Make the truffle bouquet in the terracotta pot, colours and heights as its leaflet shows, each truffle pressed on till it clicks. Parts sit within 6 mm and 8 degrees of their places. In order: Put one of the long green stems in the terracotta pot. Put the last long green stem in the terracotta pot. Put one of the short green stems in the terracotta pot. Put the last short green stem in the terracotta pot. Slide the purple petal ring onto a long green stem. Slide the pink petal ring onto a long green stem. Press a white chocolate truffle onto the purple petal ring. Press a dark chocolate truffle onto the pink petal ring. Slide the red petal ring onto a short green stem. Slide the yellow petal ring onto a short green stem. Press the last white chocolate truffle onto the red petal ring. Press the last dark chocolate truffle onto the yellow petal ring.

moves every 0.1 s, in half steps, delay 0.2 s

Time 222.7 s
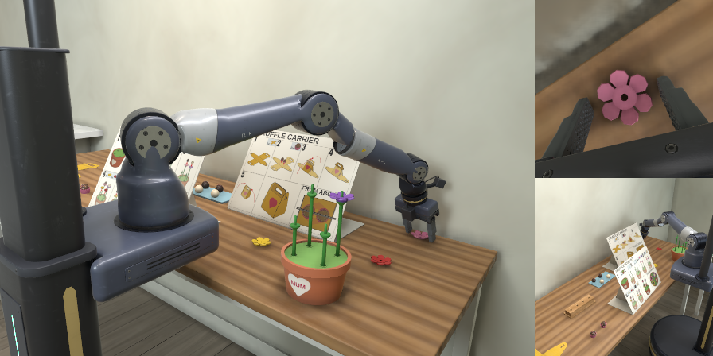C516 R619615525532592523558500418068e530522485

hold
hold
hold
hold
hold
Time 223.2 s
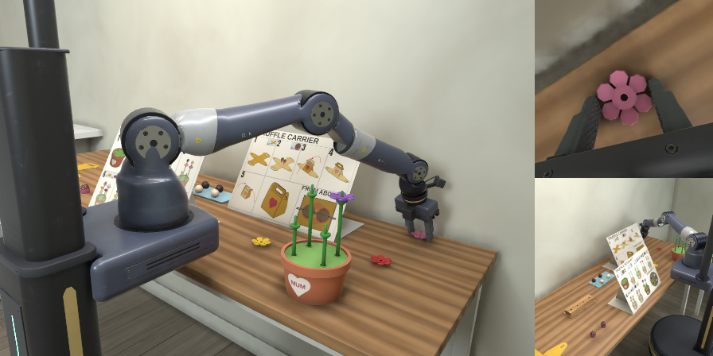C516 R619615525532592523558500418050e530522485

R498488499
R498472499
R494448495
R485420490
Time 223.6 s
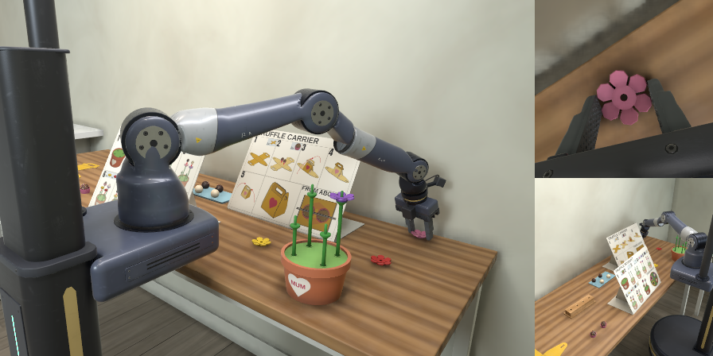C516 R619612525532592523557500418050e529520485

R469404481500502500500
R450408469500504500500
R435420460499506502500
R425432453499506502500
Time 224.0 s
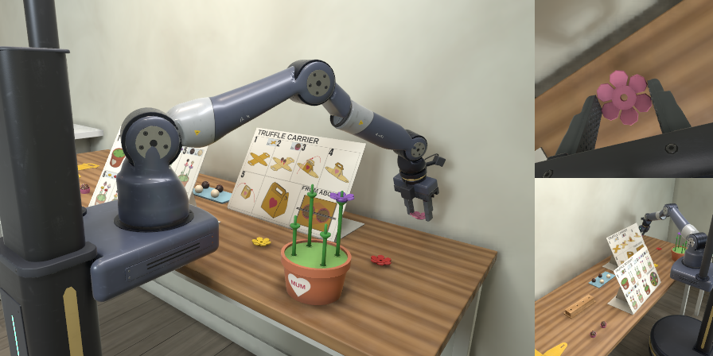C516 R613594521533592522556500417050e524499482

R420440450499506502500
R417444447499506502500
R417446447500506500500
R415446446500506500500
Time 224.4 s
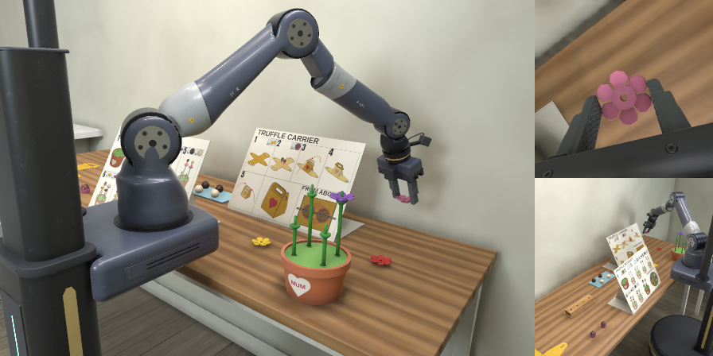C516 R597580510533592521552500415050e512476476

R414450447499506502500
R413454445499506502500
R413456445499506502500
R413460445499506502500
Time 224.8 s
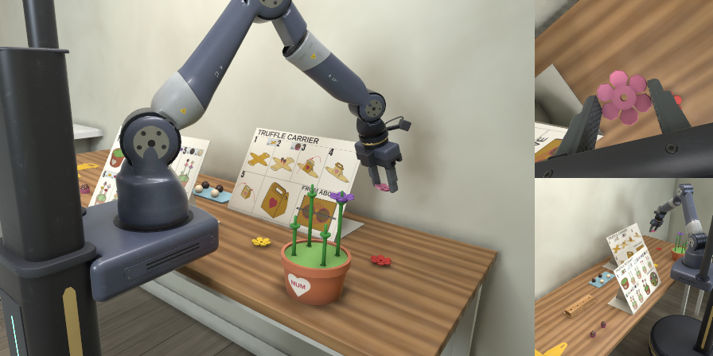C516 R578569499534592519548500413050e496460469

R413464445
R411466441500504500500
R411468441500506500500
R410470443499508502500
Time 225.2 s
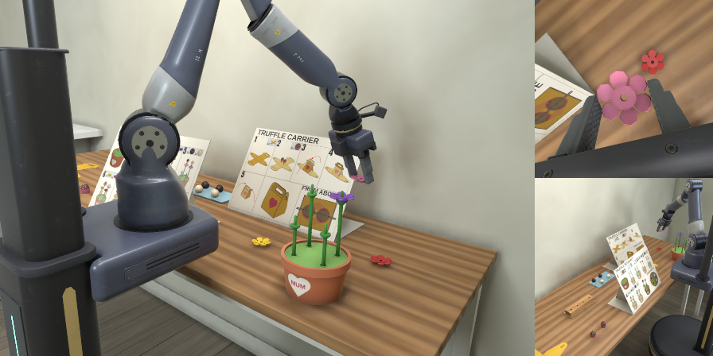C516 R559561487535592518545500411050e478449461

R410476443499506502500
R409478440499506502500
R410480443499506502500
R412482444497506501500
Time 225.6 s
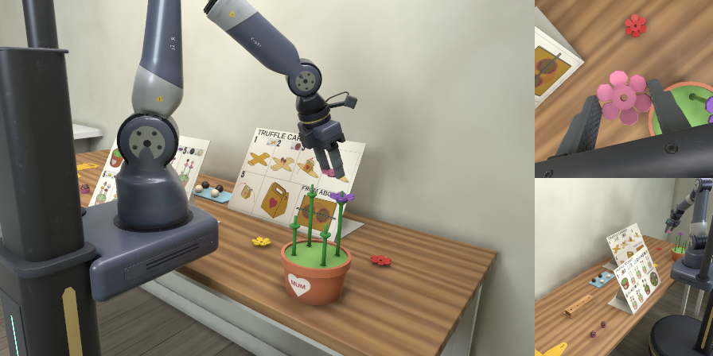C516 R541556476536592517542500409050e462444456

R427486454
R449490467500504500500
R472494480
R491498491
